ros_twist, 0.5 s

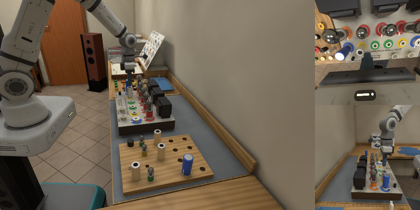R 433 305 167, 0 0 -100, 26 -97 0, 0. Base. Camera 589 -606 532, 0 88 -48, 100 2 3

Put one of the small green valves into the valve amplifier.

twist: {linear: {x: 0.061, y: -0.214, z: 0.000}, angular: {x: 0.00, y: 0.00, z: 0.00}}
gripper: {position: 0.032}
cmd_vel: {linear: {x: 0.000, y: 0.000}, angular: {z: 0.000}}
